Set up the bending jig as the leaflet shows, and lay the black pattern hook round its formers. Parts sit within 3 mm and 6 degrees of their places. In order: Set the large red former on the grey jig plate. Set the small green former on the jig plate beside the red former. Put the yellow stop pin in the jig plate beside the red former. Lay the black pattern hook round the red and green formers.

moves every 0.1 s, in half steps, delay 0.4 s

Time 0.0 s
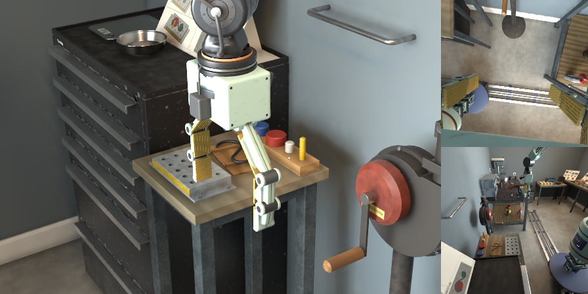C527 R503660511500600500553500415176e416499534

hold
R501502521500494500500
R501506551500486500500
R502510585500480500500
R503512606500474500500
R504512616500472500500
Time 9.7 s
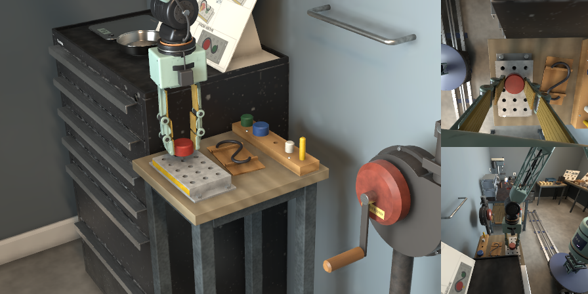C527 R473704658500600500592500539052e422519623

hold
R500502500
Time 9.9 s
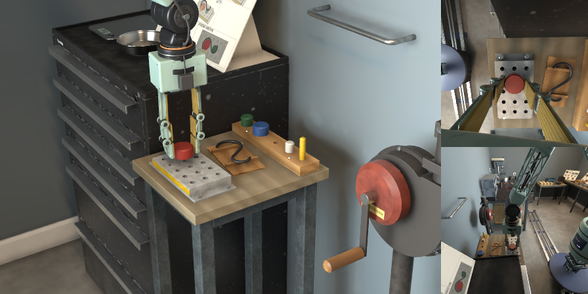C527 R473707658500600500592500539053e423520624

hold
hold
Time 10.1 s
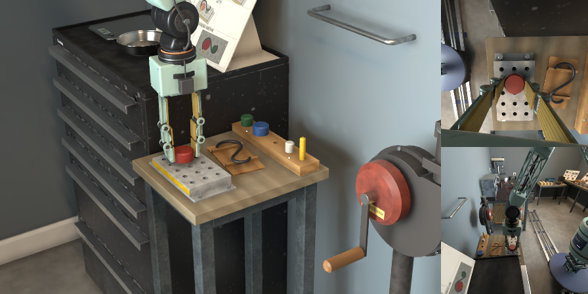C527 R473709658500600500592500539052e424522625

R500502500500500500521
hold
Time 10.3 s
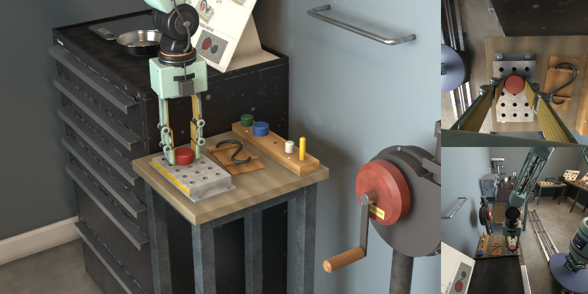C527 R473710658500600500592500539053e425523625

hold
hold
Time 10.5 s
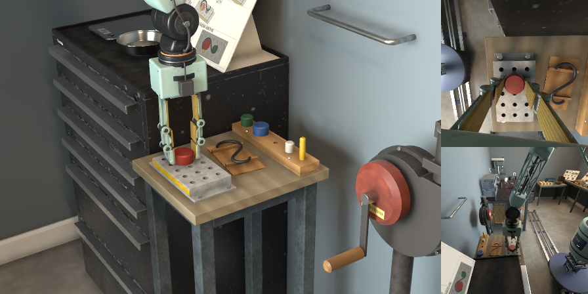C527 R473710658500600500592500539052e425523625

hold
hold
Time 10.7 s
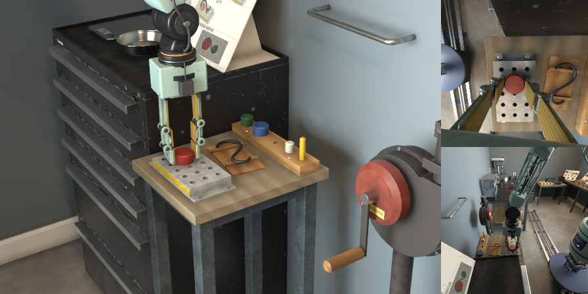C527 R473710658500600500592500539055e425523625

R500488500
R500468500
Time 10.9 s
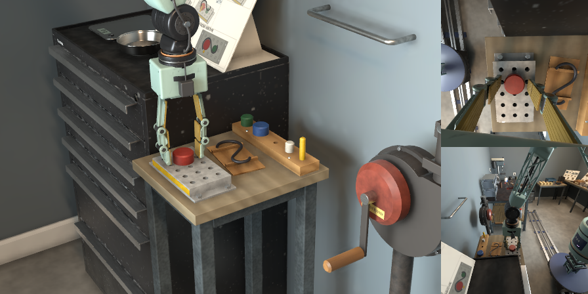C527 R473710658500600500592500539074e425523625

R503444503
R507426510504500502500
R523430528506500503500
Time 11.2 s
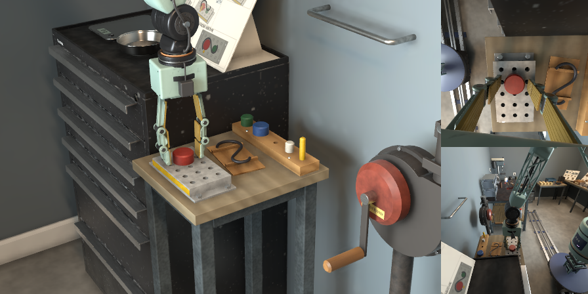C527 R473710658500600500592500539074e425523625

R543448553506500503500
R561476575504500504486
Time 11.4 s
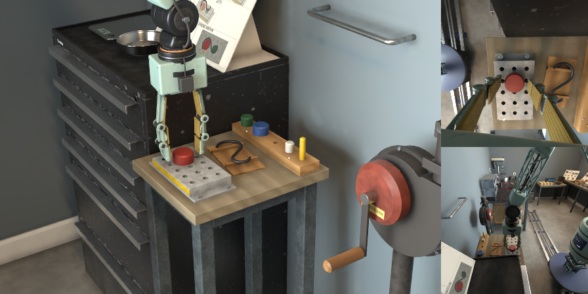C527 R473706658500600500592500539074e424521624

R566494583506500503500
R569500584508500503500
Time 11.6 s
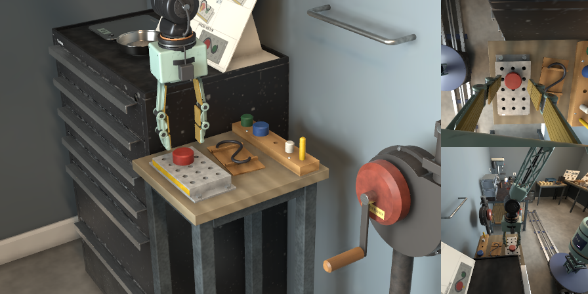C527 R474698659500600502592499539074e420517622

R569502584510500502500
R570502585510500502500
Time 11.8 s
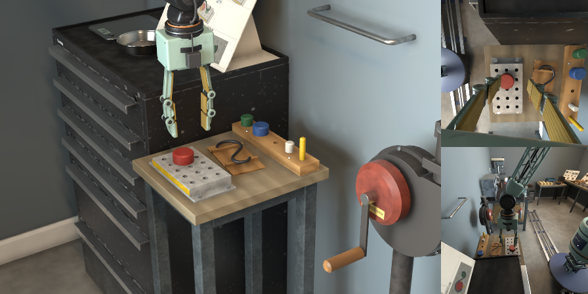C527 R479693665499600503592500539074e419515621

R569504586508500500500
R567504585510500499500
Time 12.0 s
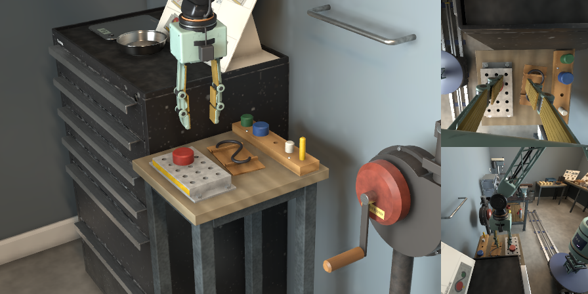C527 R486693674497600505592501539060e422519624

R567504585510500499500
R566512581510502499500
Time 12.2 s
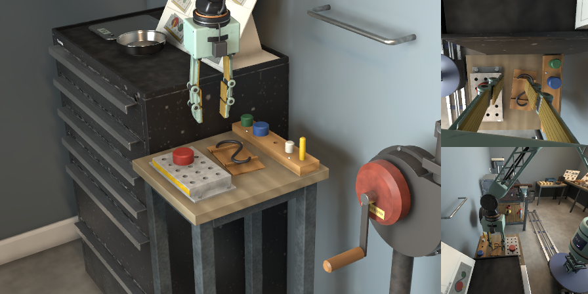C527 R493693682495600507592502539060e426525627

R562528576510502499500
R546540559510500499500
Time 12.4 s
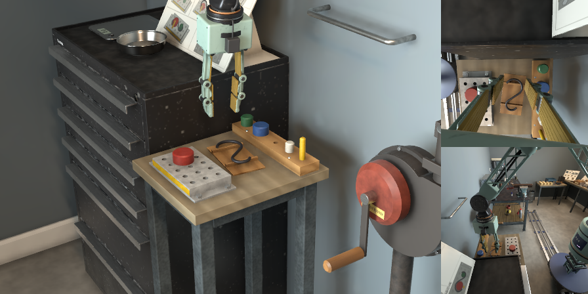C527 R500693691494599508592502539060e430531631

R525544534
R509536513
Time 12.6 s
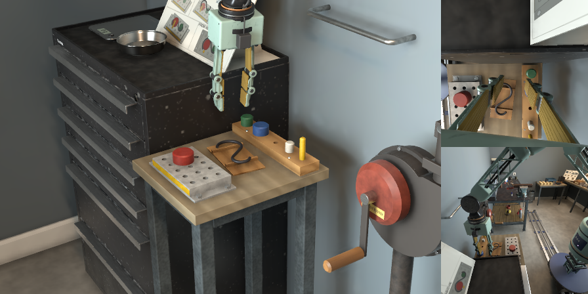C527 R506693699493599511592502539060e433537634

R503518503506502497500
R501506499
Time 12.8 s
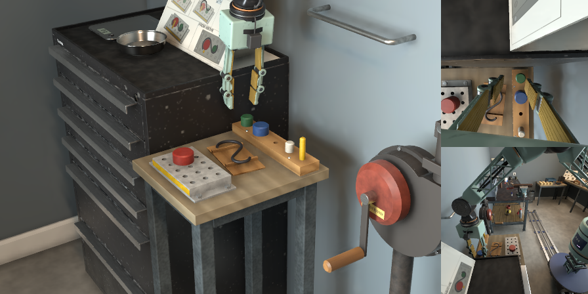C527 R512696706493599512592502539060e437545638

hold
hold
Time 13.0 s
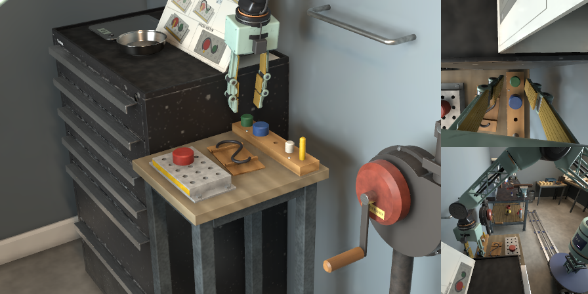C527 R514700709492599514592502539060e440551640

R500516500
R500528500
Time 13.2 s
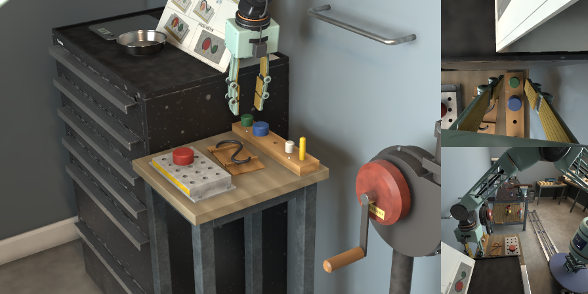C527 R515701709493599515592501539060e441552640

R501538499
R501532499
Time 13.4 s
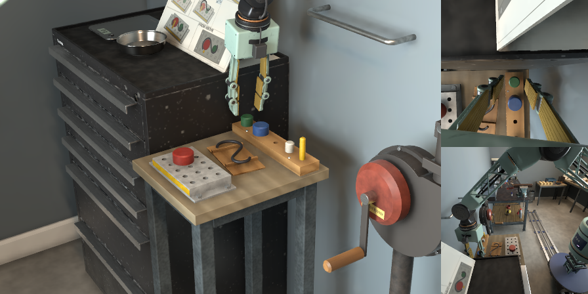C527 R514701709493598516592500538060e441552639

R501522499
R500516500500500500463
